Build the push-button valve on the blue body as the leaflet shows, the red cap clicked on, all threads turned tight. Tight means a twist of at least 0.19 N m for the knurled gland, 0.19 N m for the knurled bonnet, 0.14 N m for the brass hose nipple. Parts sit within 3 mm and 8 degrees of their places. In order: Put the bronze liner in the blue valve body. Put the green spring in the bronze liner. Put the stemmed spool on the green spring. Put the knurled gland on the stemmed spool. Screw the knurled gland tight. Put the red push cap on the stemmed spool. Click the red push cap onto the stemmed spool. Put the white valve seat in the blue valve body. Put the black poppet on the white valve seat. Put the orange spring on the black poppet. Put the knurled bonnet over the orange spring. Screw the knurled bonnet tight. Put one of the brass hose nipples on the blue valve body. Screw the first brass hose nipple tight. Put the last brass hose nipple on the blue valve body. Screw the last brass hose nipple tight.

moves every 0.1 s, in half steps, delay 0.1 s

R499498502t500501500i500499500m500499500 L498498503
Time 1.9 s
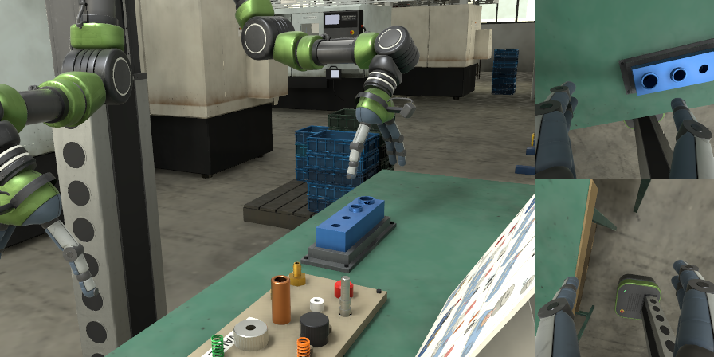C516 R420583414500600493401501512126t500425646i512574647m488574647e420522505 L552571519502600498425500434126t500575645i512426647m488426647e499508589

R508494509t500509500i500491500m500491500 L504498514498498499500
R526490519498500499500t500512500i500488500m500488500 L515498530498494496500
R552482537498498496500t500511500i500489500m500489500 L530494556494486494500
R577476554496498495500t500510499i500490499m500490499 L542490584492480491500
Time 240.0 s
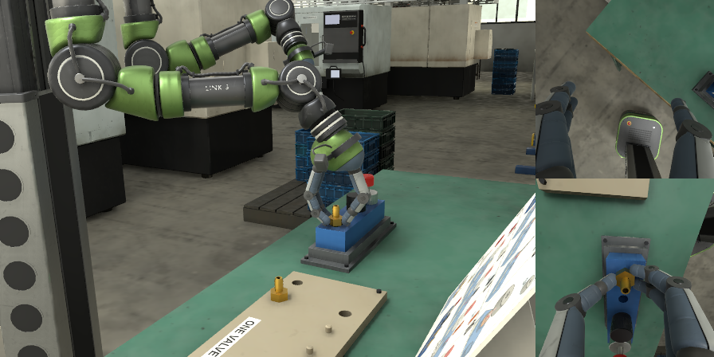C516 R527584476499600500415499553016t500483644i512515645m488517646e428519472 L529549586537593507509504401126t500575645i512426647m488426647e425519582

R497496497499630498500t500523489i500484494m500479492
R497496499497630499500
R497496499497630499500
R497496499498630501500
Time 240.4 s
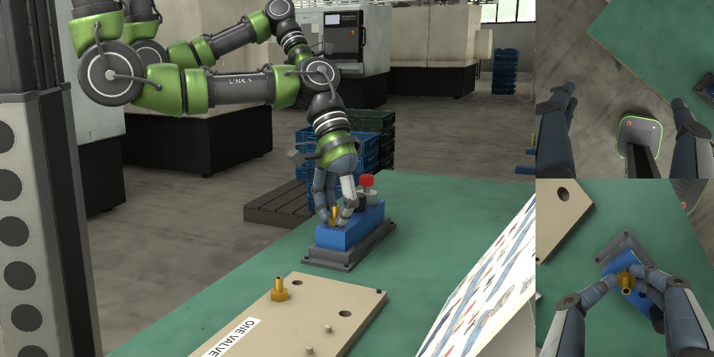C516 R526584476500600500478500598016t500483643i512515645m488518646e440518475 L529549586537593507509504401126t500575645i512426647m488426647e425519582

R497496499498626501500t500522490i500485494m500479492
R497496497498594501500
R497496497498552501500t500521491i500486495m500480492
Rt500520491
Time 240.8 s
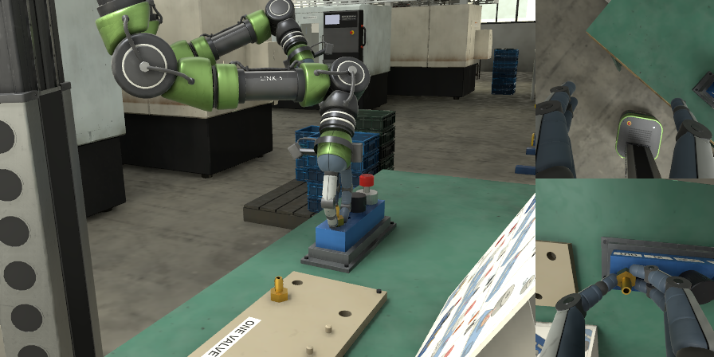C516 R526584476500600499544501590016t500484644i512515645m488518646e450515476 L529549586537593507509504401126t500575645i512426647m488426647e425519582

Rt500519491m500480492
Rt500518492i500487495m500481493
R497498499500500500500t500517492m500482493
hold
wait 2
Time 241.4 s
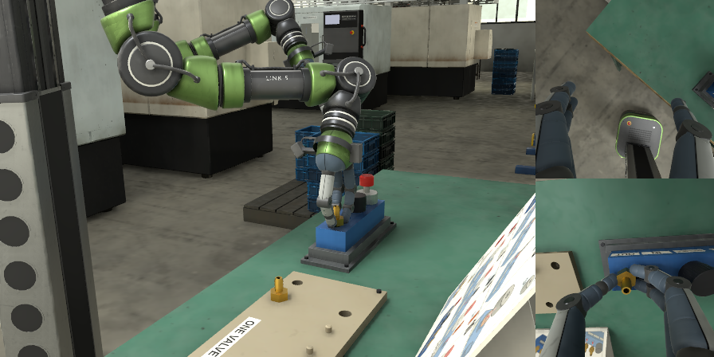C516 R526584476500600499548501588016t500483644i512515645m488518646e450515476 L529549586537593507509504401126t500575645i512426647m488426647e425519582

Rt500517493i500488496
R497498497502496499500t500508497i500494498m500491497
R497496497502484499500t500499500i500500501m500500501
R499498496503448501500t500498500i500502500m500502500
R499498498501410502500t500497500i500502500m500502500
R499500498501382502500t500497500i500502499m500503499
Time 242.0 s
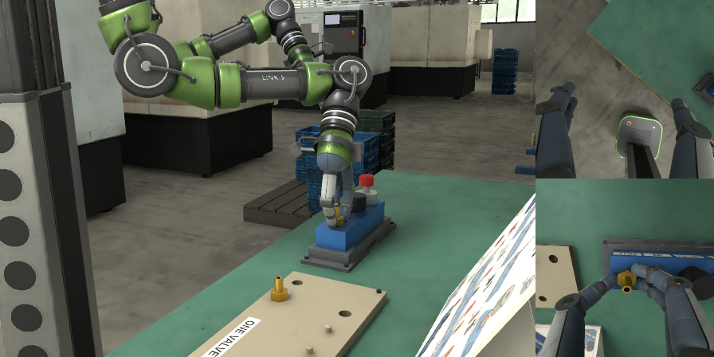C516 R526583475500600500525500597021t500481644i512518646m488520647e447516476 L529549586537593507509504401126t500575645i512426647m488426647e425519582

R500500500500372500500
R500498500500370500500
R501498502501372497500
R498498501501372497500
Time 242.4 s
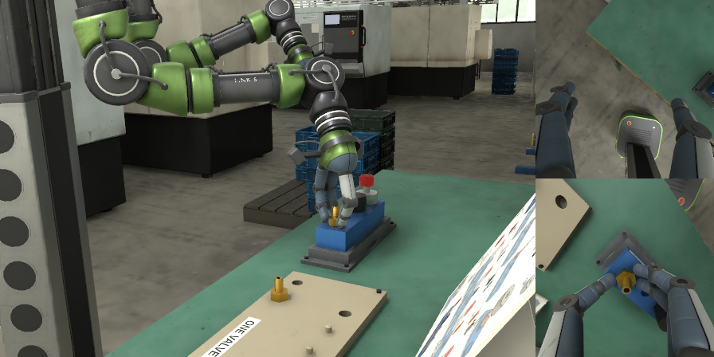C516 R527583476499600500449500586025t500479644i512520646m488523646e434519473 L529549586537593507509504401126t500575645i512426647m488426647e425519582

R498500501501372497500t500499500i500502500
R498500501502374499500t500498501i500503501
R501498502501382497500
R500498500499414498500
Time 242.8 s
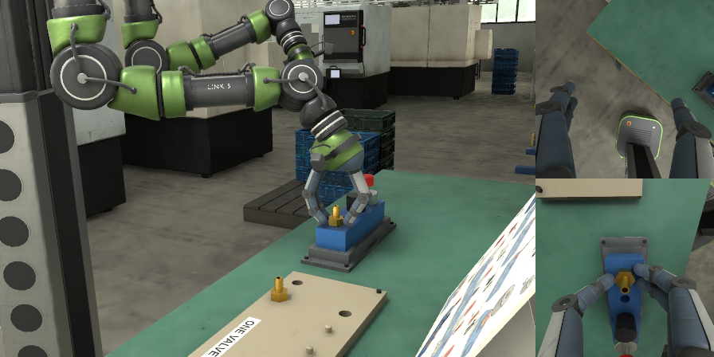C516 R527583476499600500407499536028t500477645i512521646m488523646e426519471 L529549586537593507509504401126t500575645i512426647m488426647e425519582

R502496499499454496500t500499500
Rt500499500i500501500
hold
Ri500501500
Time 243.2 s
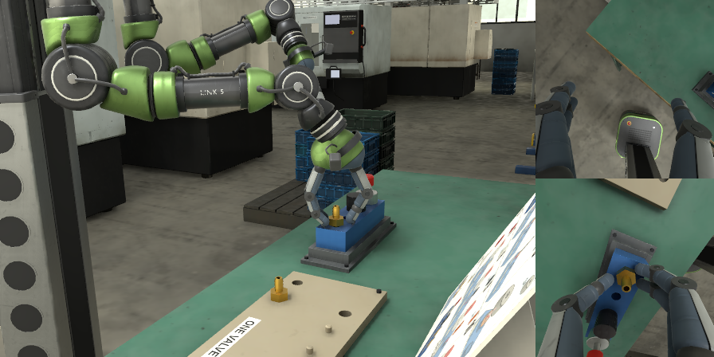C516 R527583476500600499400500507030t500476645i512523647m488523646e424519471 L529549586537593507509504401126t500575645i512426647m488426647e425519582

Rt500502500i500498500m500498500
R496500499t500504500i500495500m500496500
hold
R496500499500504500500t500504500i500496500m500496500
R497500499500508500500t500504499i500496499m500497499
R497500499500536500500t500514495i500489496m500489497
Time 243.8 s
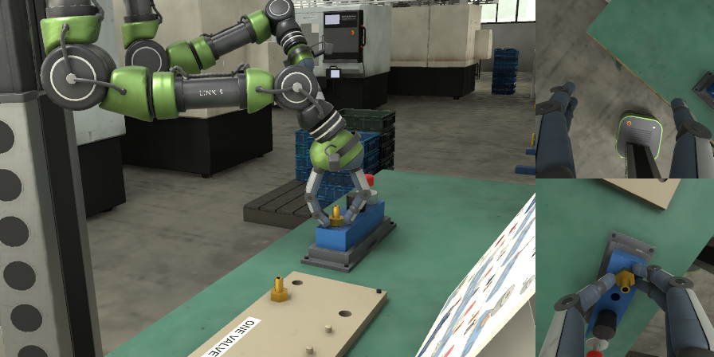C516 R527583476500600499400500509022t500480645i512519647m488519646e423519471 L529549586537593507509504401126t500575645i512426647m488426647e425519582

R497500499500572500500t500524489i500481492m500482493
R497500499500604500500t500523489
R497498497500622500500i500484494
R497498497499628498500t500520491i500485495m500486495
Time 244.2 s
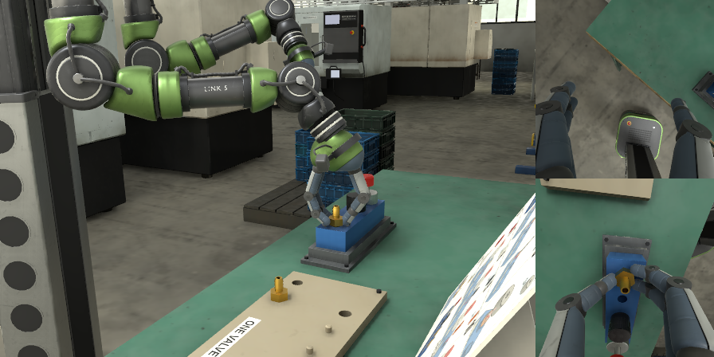C516 R527584476499600500413499550017t500482644i512516645m488516645e428519472 L529549586537593507509504401126t500575645i512426647m488426647e425519582

R495498498497630499500t500519492m500487495
R495498498497630499500i500486495
R495498498498630501500t500518493
R495498498498630501500
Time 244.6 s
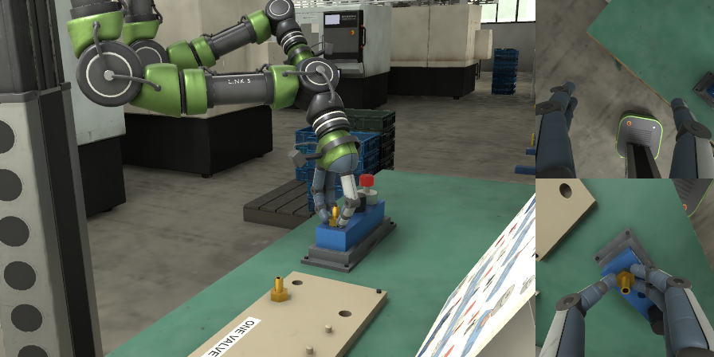C516 R527584476500600500465500594017t500482644i512516646m488517645e436518474 L529549586537593507509504401126t500575645i512426647m488426647e425519582

R495498498498628501500t500517493m500487495
R495496498498602501500i500487495
R495496498498560501500t500516494m500488496
Rt500515494
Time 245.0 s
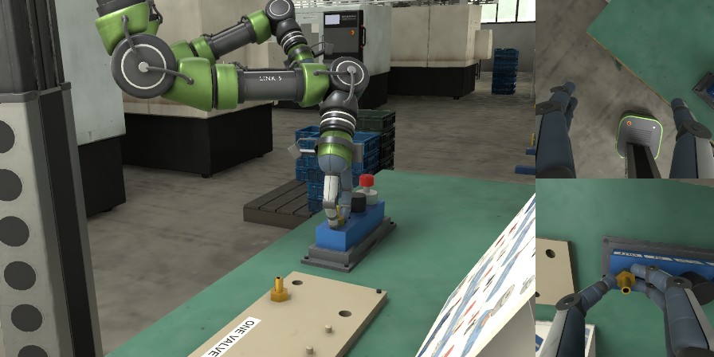C516 R526584476500600499543501590017t500483644i512517646m488517646e450515476 L529549586537593507509504401126t500575645i512426647m488426647e425519582

hold
Rt500514495i500487496m500488496
R497498499500500500500t500513495
hold
hold
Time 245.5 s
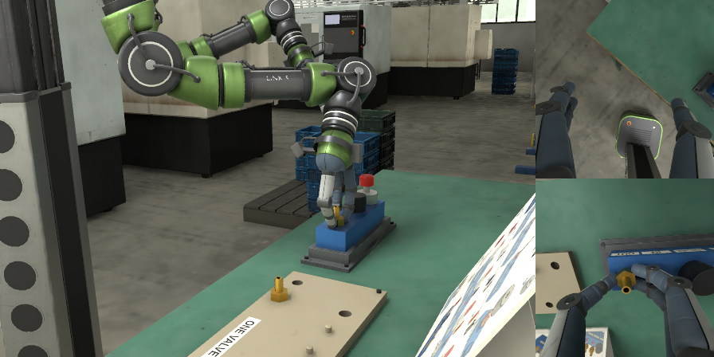C516 R526584476500600499548501588017t500483644i512517646m488518646e450515476 L529549586537593507509504401126t500575645i512426647m488426647e425519582

hold
hold
R497498499500500500500
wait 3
R497498499500494500500t500509497i500491498m500492498
R495498498502482499500t500502499i500498499m500498499
R495498498502446499500t500499500i500501500m500501500
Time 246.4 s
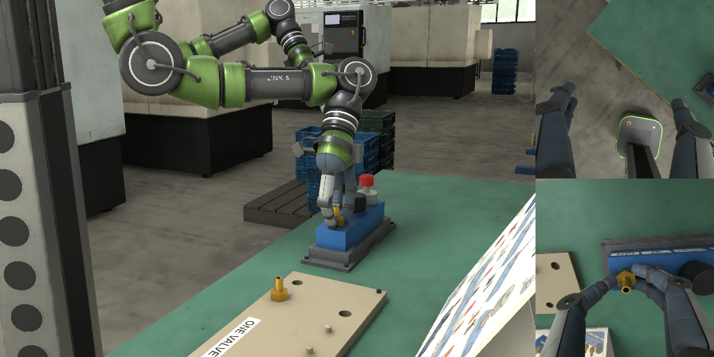C516 R526583476500600499546501589018t500483645i512518647m488518646e450515476 L529549586537593507509504401126t500575645i512426647m488426647e425519582

R497498499502408499500t500498500i500502500m500502500
R497498499500382500500t500496500i500503500m500503500
R497500499500370500500
R500498500500368500500m500502500
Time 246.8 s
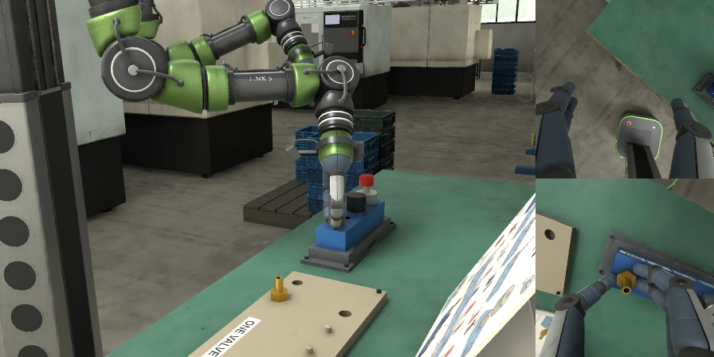C516 R526583475499600500487500599025t500479645i512521647m488521646e440518474 L529549586537593507509504401126t500575645i512426647m488426647e425519582

R501498502500368500500t500498500i500502500
R503498501499370498500t500498500m500501500
R500500500501372497500
R500498500501376497500i500501500m500501500
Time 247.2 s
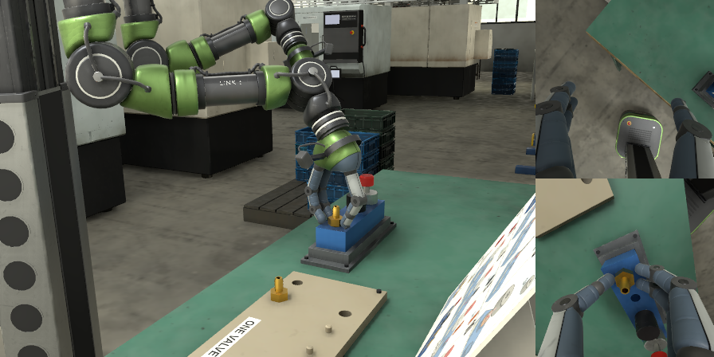C516 R527584476498600500420499560029t500477645i512523647m488523646e429519472 L529549586537593507509504401126t500575645i512426647m488426647e425519582

R500498500501382497500t500499501
R500498500501414496500
R502496499501452496500
hold
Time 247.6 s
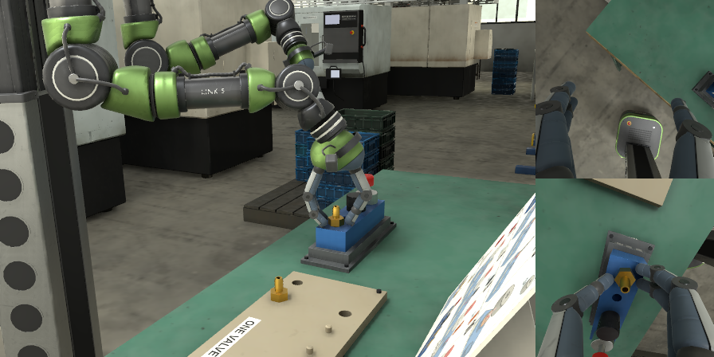C516 R527583476500600500400500509030t500476646i512523647m488523646e424519471 L529549586537593507509504401126t500575645i512426647m488426647e425519582

hold
hold
Rt500503500i500497500m500498500
R496500499500502500500t500506500i500495500m500495500
R496500499500504500500t500505500i500495500
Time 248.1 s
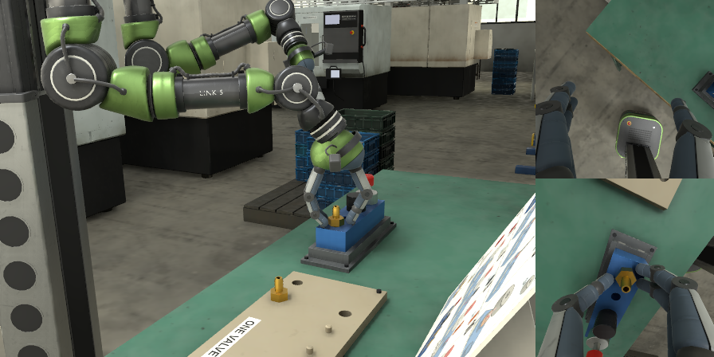C516 R527583476500600500400500507028t500477646i512522647m488523646e423519471 L529549586537593507509504401126t500575645i512426647m488426647e425519582

R497500499500512500500t500501500i500499500m500499500
R497500499499544503500t500506498i500496499m500497499
R497500499499580503500t500513495i500492497m500493497
R496500499500610500500t500516493i500489496m500490496
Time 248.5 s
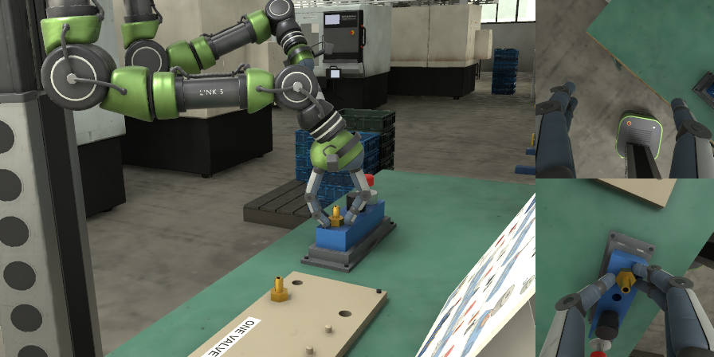C516 R527583476499600500402500522022t500480646i512518646m488519646e425519471 L529549586537593507509504401126t500575645i512426647m488426647e425519582

R495498498499624498500t500514494i500492497m500493497
R495498498497628499500t500516494i500490497m500492498
R493496498497630499500t500518493i500488496m500490497
R493496498498630501500t500519493m500489497
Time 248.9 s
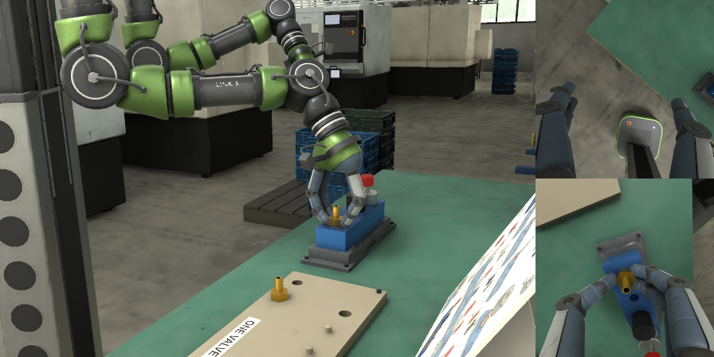C516 R527584476500600500442500582018t500481645i512517646m488516645e434519473 L529549586537593507509504401126t500575645i512426647m488426647e425519582

R493496498498630501500t500518493m500490497
R494498500498630501500t500517494
R494498500498626501500t500515494i500489496m500491497
R494496500498594501500t500513495i500490497m500492498
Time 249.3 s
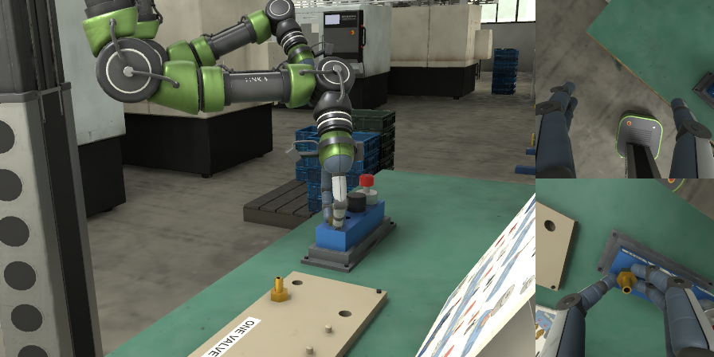C516 R527584476501600500517500599017t500482645i512517646m488516645e446516475 L529549586537593507509504401126t500575645i512426647m488426647e425519582

Rt500512496i500491497m500493498
R496496499499518503500t500511496i500492497m500494498
Rt500510497
Rt500509497i500493498m500494498
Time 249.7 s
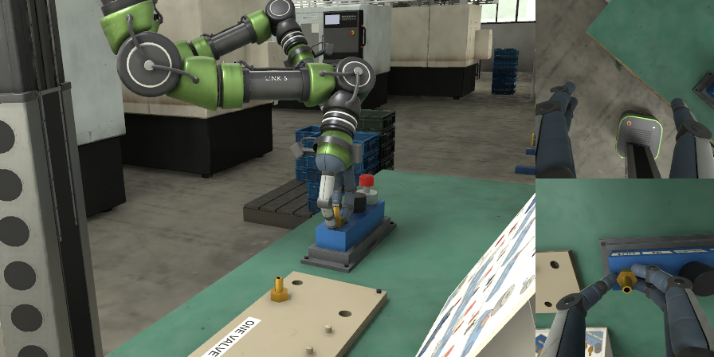C516 R526584475500600499548501588018t500482645i512517646m488517646e450515476 L529549586537593507509504401126t500575645i512426647m488426647e425519582

R496498499500498500500t500507497i500494498m500495498
R496498499500494500500t500503499i500497499m500498499
R496498501500490500500t500499500i500501500m500501500
R498498501502458499500t500498500i500502500m500501500
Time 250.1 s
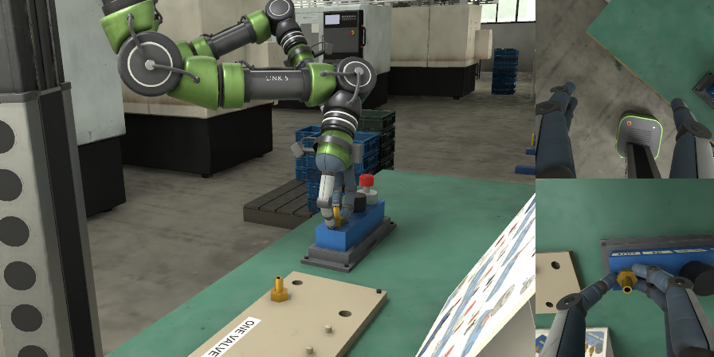C516 R526583475500600499546501589020t500481645i512519646m488518646e450515476 L529549586537593507509504401126t500575645i512426647m488426647e425519582

R498498501502418499500t500497500i500503500m500503500
R498498501502384499500t500497500i500503500m500503500
R500498500500372500500t500497500m500503500
R499498498500368500500m500502500
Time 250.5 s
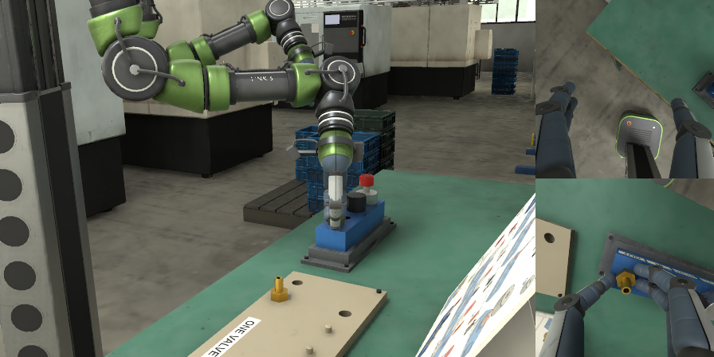C516 R526584476499600500491500600027t500478645i512522646m488522646e441517475 L529549586537593507509504401126t500575645i512426647m488426647e425519582

R502498499500368500500t500498500i500501500
R500500500499370498500i500501500
R502498499499370498500
R500498500501374497500t500499500
